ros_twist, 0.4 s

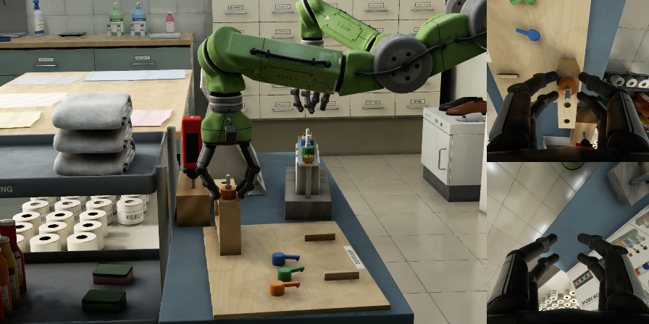R 434 -436 170, 0 0 -100, 63 78 0, 30, tips 19 -23 146, 18 23 147, -18 23 147, -18 -23 147. L 586 208 131, -1 0 -100, 98 19 -1, 30, tips 18 23 147, 18 -23 147, -18 -23 147, -18 24 147. Base. Camera 433 1471 519, 9 -96 -26, -100 -9 -1

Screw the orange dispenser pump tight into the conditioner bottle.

right_twist: {linear: {x: 0.000, y: 0.000, z: 0.000}, angular: {x: 0.00, y: 0.00, z: 0.00}}
right_gripper: {position: 0.030}
right_thumb: {thumb_x: 0.000, thumb_y: 0.000, thumb_z: 0.000}
right_index: {index_x: 0.000, index_y: 0.000, index_z: 0.000}
right_middle: {middle_x: 0.000, middle_y: 0.000, middle_z: 0.000}
right_ring: {ring_x: 0.000, ring_y: 0.000, ring_z: 0.000}
left_twist: {linear: {x: 0.000, y: 0.000, z: 0.000}, angular: {x: 0.00, y: 0.00, z: 0.00}}
left_gripper: {position: 0.023}
left_thumb: {thumb_x: -0.001, thumb_y: -0.013, thumb_z: -0.001}
left_index: {index_x: 0.000, index_y: 0.013, index_z: 0.000}
left_middle: {middle_x: 0.000, middle_y: 0.012, middle_z: 0.000}
left_ring: {ring_x: 0.000, ring_y: -0.014, ring_z: 0.001}
cmd_vel: {linear: {x: 0.000, y: 0.000}, angular: {z: 0.000}}
